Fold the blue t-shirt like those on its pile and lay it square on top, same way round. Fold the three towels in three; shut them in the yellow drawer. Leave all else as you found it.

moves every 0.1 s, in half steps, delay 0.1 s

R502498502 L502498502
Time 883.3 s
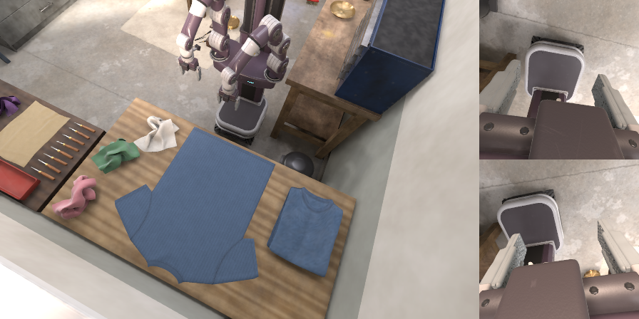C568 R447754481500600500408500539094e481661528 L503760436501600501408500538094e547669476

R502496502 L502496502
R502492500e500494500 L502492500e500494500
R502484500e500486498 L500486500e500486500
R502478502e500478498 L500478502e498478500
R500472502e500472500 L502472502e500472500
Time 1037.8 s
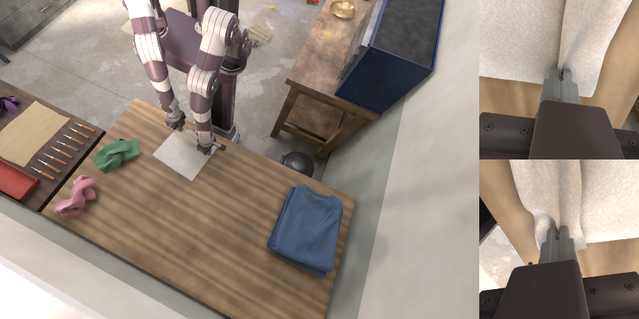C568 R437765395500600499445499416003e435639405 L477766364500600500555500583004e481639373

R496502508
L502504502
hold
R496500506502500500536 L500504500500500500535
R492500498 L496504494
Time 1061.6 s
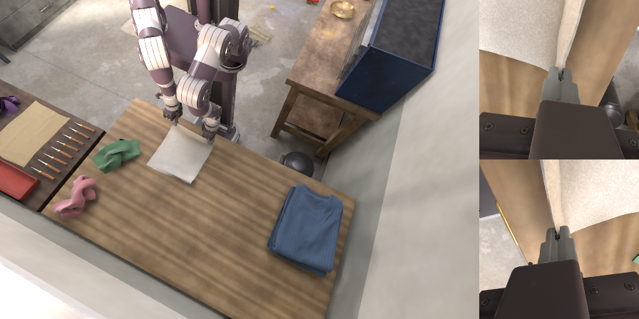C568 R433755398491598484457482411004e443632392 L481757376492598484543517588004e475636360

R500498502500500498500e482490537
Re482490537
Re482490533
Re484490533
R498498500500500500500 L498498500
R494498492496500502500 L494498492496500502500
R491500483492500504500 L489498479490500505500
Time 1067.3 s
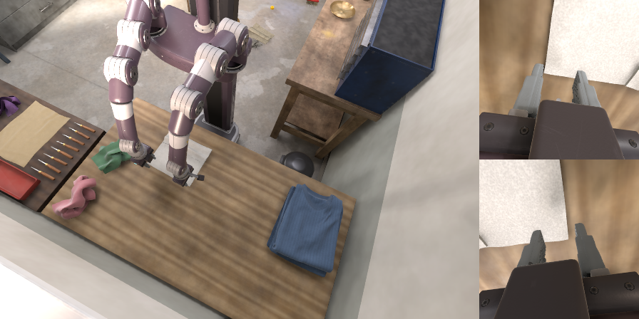C568 R406758345503600505456506410040e410650389 L455760324502600504544495590040e470643356

hold
hold
hold
L500498500
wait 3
R500506506 L500506502
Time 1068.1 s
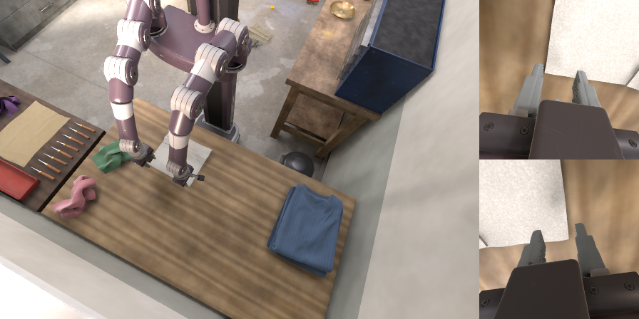C568 R406758345502600505456506410040e410650389 L455760324502600504544495590040e470643356

R499516510 L500516502
R497526512 L500526502
R495530514 L500532504
R497528514 L500528502
R499520510 L500520502
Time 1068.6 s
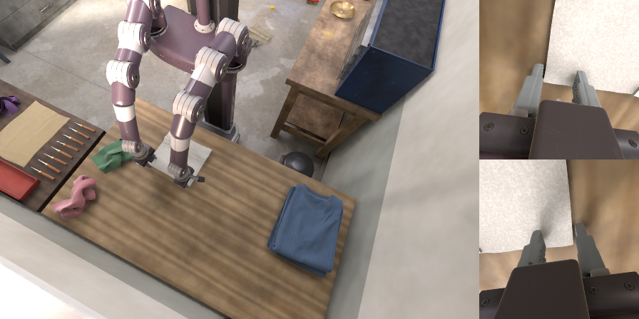C568 R405766348503600505456506410040e410655389 L455767324503600505544495590040e470651356

R500508506
R500504508 L500502504
hold
hold
L500504502
L500506502
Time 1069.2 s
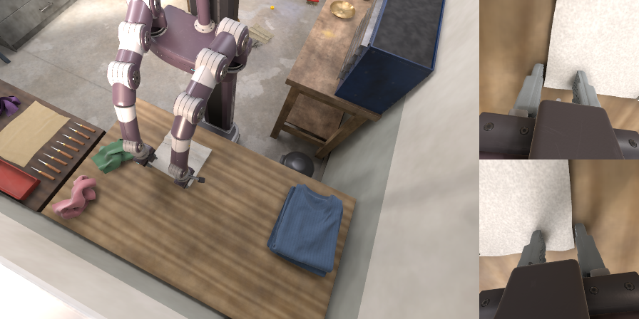C568 R405766348503600505456506410040e409656390 L455768324502600504544495590040e470653356

L500506502
hold
hold
R502502506500500500492 L502506506500498500492
R503502510 L503506510
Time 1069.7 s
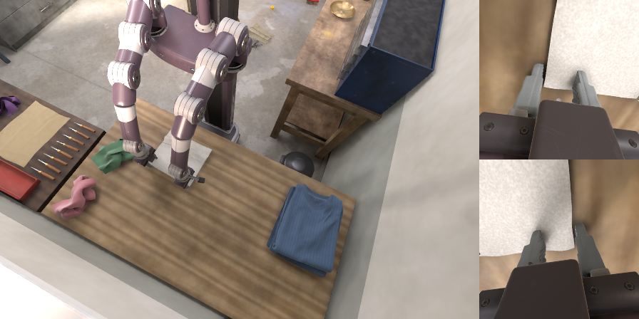C568 R405766349503600505456506410033e409656390 L455768324503600505544494590032e470653356

R502502508500500500495 L504506508498500502496
hold
hold
hold
hold
R502502508500500502492 L504508508500500500492
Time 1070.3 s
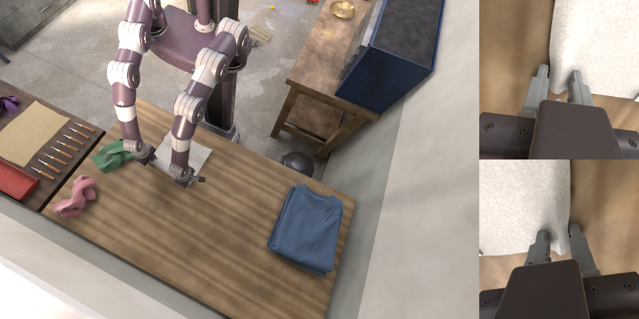C568 R405766349503600505456506410028e409655389 L455768325502600505544495590028e470652356

R503502510 L503508512
R502504508500500500497 L504508508500500500497
hold
hold
R502504506500498500493 L504508508500500500493
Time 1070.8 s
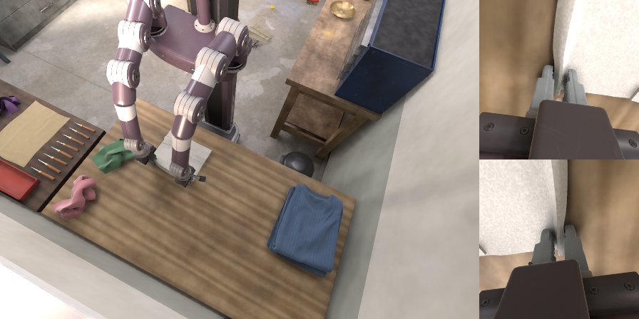C568 R406766350503600505456506410017e410654389 L455768326502600505544495590017e470652356

R502504508 L503508510
R502504506
hold
hold
R503504510500500500496 L505508510500500500496
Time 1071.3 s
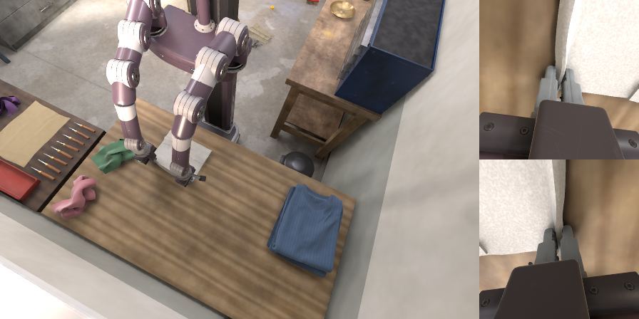C568 R406766351503600505457505410010e410654389 L456768326502600505544495590010e470651356

R505504512 L505508514
R503504510500500500497 L505508512500500498497
hold
hold
R502492506498500502500 L503494510498500502500
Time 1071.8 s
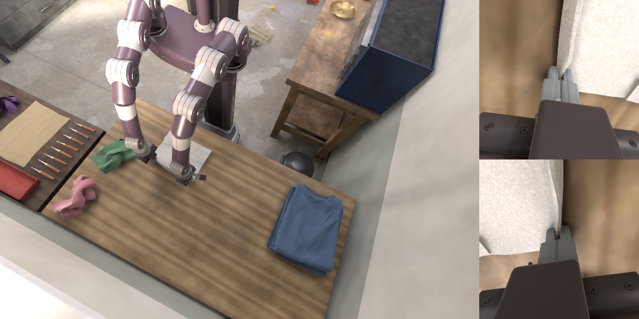C568 R406766352503600504457505410005e410652389 L456768327502600504544495590004e470650356

R504478508492500504500 L505480512492500504500
R505462510486500503500 L505462512486500507500
R509450515482500505500 L509448519483500509500
R513450523478500505500 L511448523479500509500
R514454529476500503500 L512454529477500511500
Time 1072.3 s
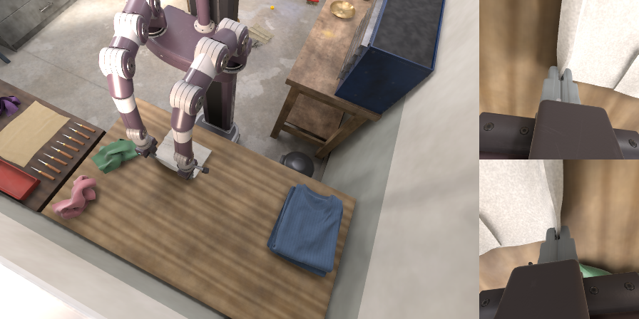C568 R409757355499599489456490411004e412636388 L458758331496599490543511590004e470635357

R516460535476500503500e504470504 L514462535477500513500e511456521
R518466539474500502500e506480506 L520468539475500511500e513468523
R522476543472500500500 L521478545475500511500
R523484545472500500500 L521486545475500513500
R523492547470500500500 L523494547473500512500
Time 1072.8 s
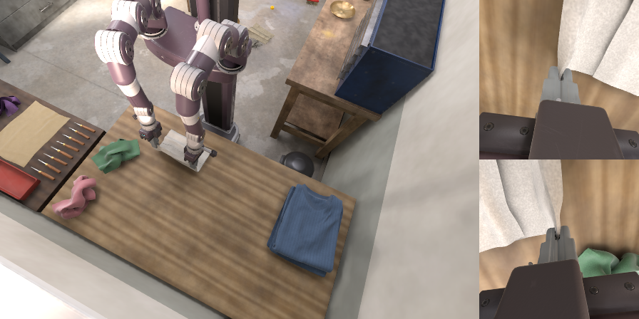C568 R414749366498594465457467416004e416626390 L463750342485593468541536584004e473627362

R523496545470500498500 L523498545473500512500
R523506545472498496500 L523508547475500513500
R523516545474498497500 L523518547477500513500
R520524543474498497500 L522524543477500511500
R518528541474498497500 L520530541477500511500
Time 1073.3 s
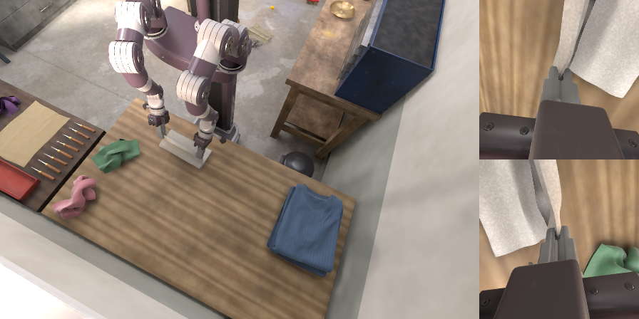C568 R420751378501582443456449426004e421639390 L470753354475582448536557574004e475640364

R516536537476500497500 L516536537479500509500
R514540535480500497500 L516538533481500509500
R510536527484498497500 L512534527486500507500
R507528518488498497500 L509526519490500503500
R503518510494500500500 L504514508494500502500
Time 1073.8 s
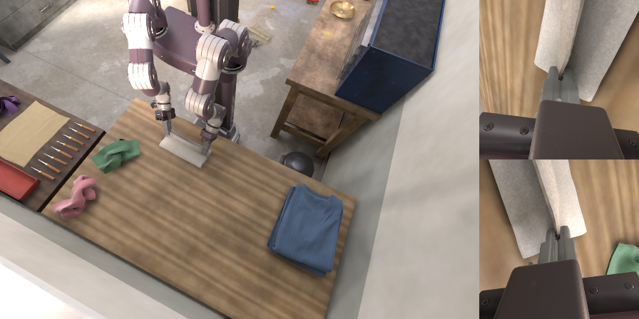C568 R424760385504571430455439435004e424660392 L473762361470572437531570564004e477660368

L502504504
hold
hold
hold
R500496506498500500524 L502498504498500500524
R501494510498500498500 L504494508
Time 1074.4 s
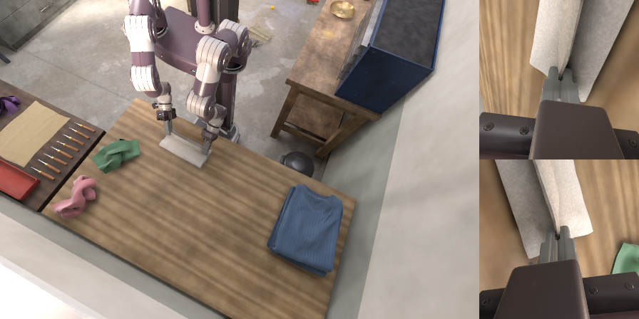C568 R424761386504571430455438435004e425661393 L473763362469571437531570564004e478662369

R505492512500500498500 L505492512
R507490514 L507492516502500500500
R509490521506498498500 L509490521506500498500
R510490527512498499500 L510488527510500495500
R512486529514500497500 L512486527512500493500
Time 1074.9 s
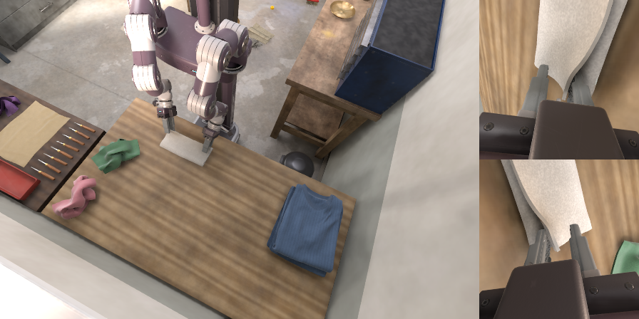C568 R426759390505573432455441433028e428659393 L475760366470573439532568566028e478659369

R513482525514500497500 L511484525512500493500
R507480514518498499500 L507482518517500491500
R504478508524498501500 L503478510521500489500
R502474504528500504500 L502472504525500489500
R502468502530500504500 L500466502527500488500
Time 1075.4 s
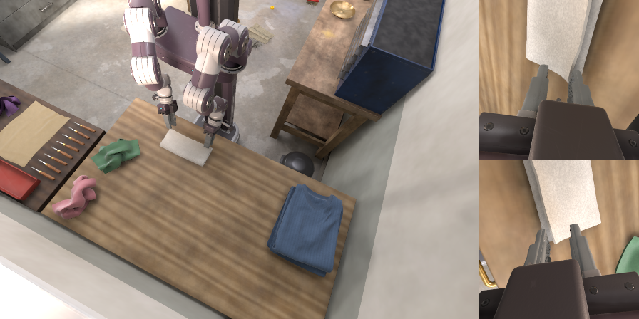C568 R428754394506584447455455423028e430644391 L477755370477584452537554576028e476645366

R502462502530500502500 L500462500527500488500
R500462500528500502500 L498460498525500487500
R498474500518500501500 L496474500517500491500
L498490500
L498496500500500500500
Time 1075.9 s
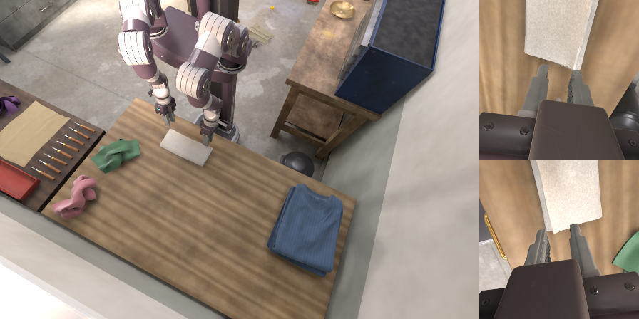C568 R428746394504594466456471415028e429627392 L477747370485594469541534585028e475629365

hold
L500500502
hold
B494500500
B483499500
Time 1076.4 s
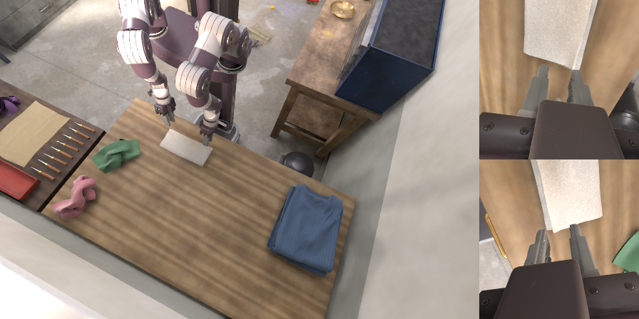C568 R428746394504594466456472415028e429627393 L477747370485594469541534585028e476629366

B470498499
R503496510498500502500 L503494510 B460498499
B451497499
B444497499
B439497499
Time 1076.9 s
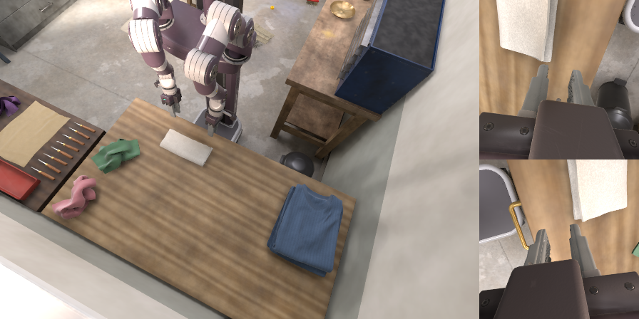C568 R436746414503594466456471415028e439627415 L485747390485594469541534584028e484629388

B437496499
R500498500 B437496499
B441497499
B445497499
B452497499
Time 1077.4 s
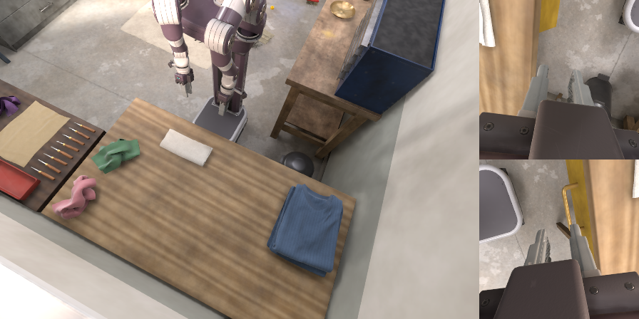C568 R449746445503594466455471416028e451627446 L498747421485594469542534584028e497629418

B461498499
B472499499
B484499500
hold
hold
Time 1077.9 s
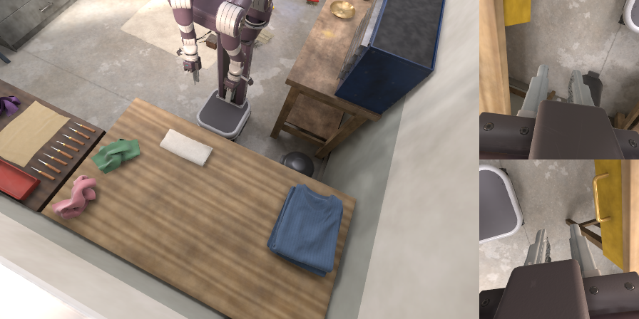C568 R455745461503594466455471416028e456627458 L504747437485594469542535584028e502629431

hold
hold
hold
hold
R500506502e498508500 L500506502e500508500
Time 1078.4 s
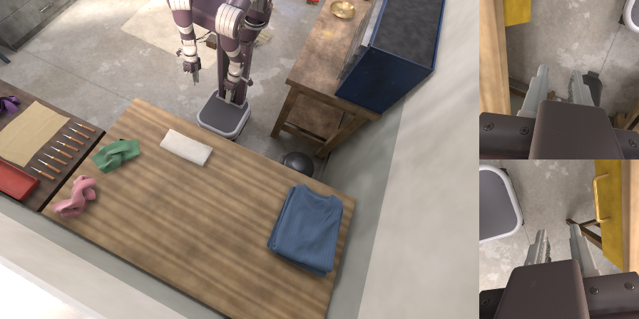C568 R455746460503594466455471416028e456627458 L504747436485594469542534584028e501629431

R498520500e498522500 L498520500e500522500
R500536500e500536500 L498534500e500536500
R500546502e500548498 L500546502e500548500
R500550504e500552498 L502550504e500554498
R500546502e500548500 L500546502e500548498
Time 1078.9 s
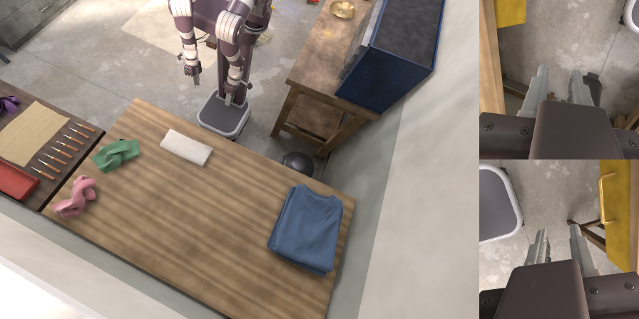C568 R455755460503594466455471415028e456637457 L504756435485594469542534584028e501640430

R500542502e500544500 L500542502e500544500
R500538502e500538500 L500538502e500538500
R500530502e500530502 L500528502e500530502
R500514502e498514504 L500514502e502514504
R500502502 Le502504504
